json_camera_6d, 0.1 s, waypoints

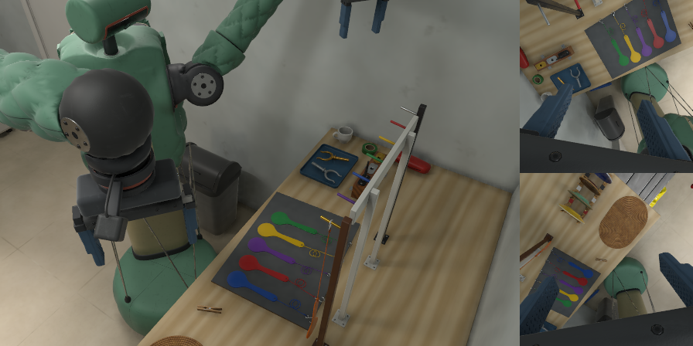R -151 94 558, -1 73 68, -95 20 -22, 110. L 225 -324 944, 0 73 68, -95 22 -24, 71. Camera 1120, 0 -73 -68
{"right": {"position": [-0.151, 0.094, 0.558], "rotation": [0.300, 0.650, -0.698, -0.954, 0.200, -0.224], "gripper": 0.110}, "left": {"position": [0.225, -0.324, 0.944], "rotation": [0.320, 0.648, -0.691, -0.947, 0.216, -0.236], "gripper": 0.071}}

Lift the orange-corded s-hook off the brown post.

{"right": {"position": [-0.149, 0.094, 0.558], "rotation": [0.301, 0.649, -0.699, -0.954, 0.201, -0.224], "gripper": 0.110}, "left": {"position": [0.217, -0.289, 0.929], "rotation": [0.378, 0.651, -0.658, -0.926, 0.248, -0.286], "gripper": 0.044}}
